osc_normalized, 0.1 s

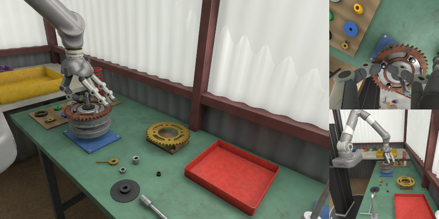R 427 223 883, 0 0 -100, 61 -80 0, 13, tips 0 -20 158, 30 124 157, 0 17 160, -30 125 157. Base. Camera 140 -581 1243, 61 66 -44, 75 -66 5

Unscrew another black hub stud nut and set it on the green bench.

[0.000, 0.000, 0.000, 0.000, 0.000, 0.000, 0.95, 0.000, 0.000, 0.000, 0.000, 0.000, 0.000, 0.000, -0.006, 0.000, 0.000, 0.000, 0.000, 0.000, 0.000, 0.000]
